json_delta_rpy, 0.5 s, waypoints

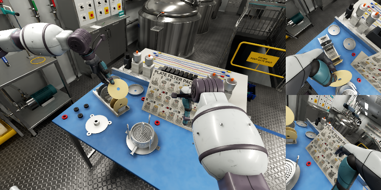R 757 -431 250, 1 -1 -100, 94 35 0, 119, tips 21 -28 143, 30 144 145, 6 144 146. L 712 -27 284, -3 -74 -67, -32 -63 71, 0, tips 21 -47 153, 30 -66 155, 6 -68 154. Base. Camera 243 -471 773, 65 34 -68, 48 -88 2

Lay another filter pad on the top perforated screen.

{"right": {"position": {"x": -0.2, "y": 0.0, "z": 0.8}, "thumb": {"thumb_x": -0.6, "thumb_y": -0.2, "thumb_z": 0.3}, "index": {"index_x": 0.0, "index_y": 0.9, "index_z": -0.5}}, "left": {"position": {"x": -47.7, "y": -148.1, "z": -60.9}, "rotation": {"roll": -30.7, "pitch": 17.2, "yaw": -15.4}, "thumb": {"thumb_x": 0.9, "thumb_y": -10.3, "thumb_z": -3.3}, "index": {"index_x": -0.5, "index_y": 7.3, "index_z": -2.6}, "middle": {"middle_x": 0.1, "middle_y": 2.5, "middle_z": -1.2}}, "base": {"forward": 0.0, "left": 0.1, "turn_left": 0.0}}
